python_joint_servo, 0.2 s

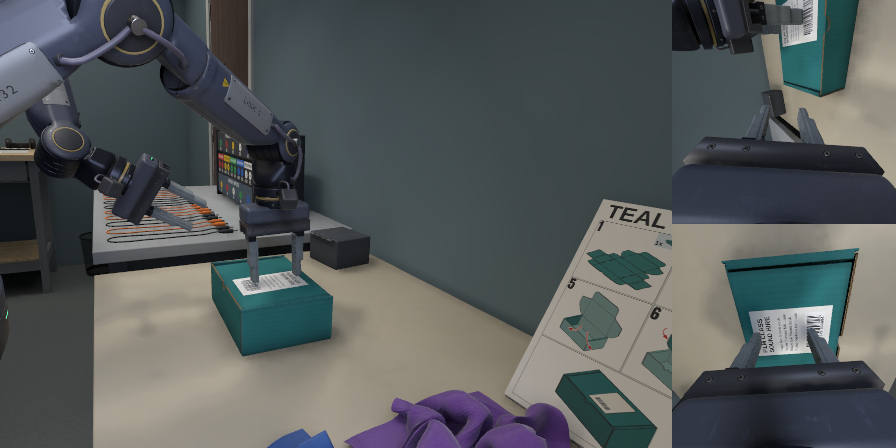R joints -17 59 7 67 -29 63 -53, 575 -16 95, 3 0 -100, -100 2 -3, 66. L joints -9 27 16 140 40 -55 40, 460 115 179, 87 -2 -50, -48 20 -85, 40. Torso joints 509. Base. Camera 321 -686 350, 47 85 -23, 88 -47 4
right.servo_j([-0.300, 1.027, 0.125, 1.175, -0.504, 1.098, -0.922])
right.gripper.move(0.066)
left.servo_j([-0.158, 0.468, 0.274, 2.449, 0.706, -0.958, 0.700])
left.gripper.move(0.040)
torso.move(0.509)
base.move(0.000, 0.000, 0.000)

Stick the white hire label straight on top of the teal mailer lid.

right.servo_j([-0.291, 1.045, 0.129, 1.158, -0.496, 1.111, -0.933])
right.gripper.move(0.070)
left.servo_j([-0.109, 0.331, 0.224, 2.419, 0.762, -0.740, 0.532])
